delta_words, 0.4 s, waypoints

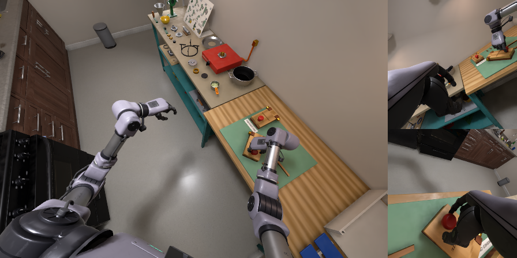R 377 771 220, 27 96 -4, -91 26 32, 27, tips 15 18 124, 23 75 126, 5 44 74, -11 40 66, -27 38 59. L -125 573 357, 29 94 18, -79 34 -51, 24, tips 15 -20 125, 23 -73 125, 5 -44 74, -11 -40 66, -27 -38 59. Base. Camera 1720, 0 90 43, 100 0 0

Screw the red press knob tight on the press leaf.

R left 3 up 1 near 2 tipnear 1 ccw 52 close 3t500505500i500500500m500500500r500500500l500500499 L right 0 open 1t500500500i500500500m500500500r500500500l500499500 B500500500
